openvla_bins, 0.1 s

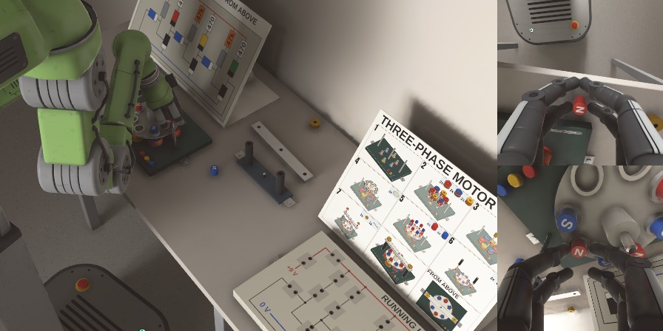R -188 -117 1626, 28 57 77, -25 -73 64, 23, tips 18 -19 147, 18 19 146, -18 18 146, -18 -18 146. L -422 -92 1673, -2 66 75, -71 -54 46, 0, tips 18 5 147, 18 -8 148, -18 -17 147, -18 18 147. Base. Camera 2005, 0 -66 -75

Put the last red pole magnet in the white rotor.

128 128 128 128 128 128 48 128 128 128 128 128 128 128 128 128 128 128 128 128 128 128 128 128 128 0 128 128 128 128 128 128 128 128 128 128 127 128 128 128 128
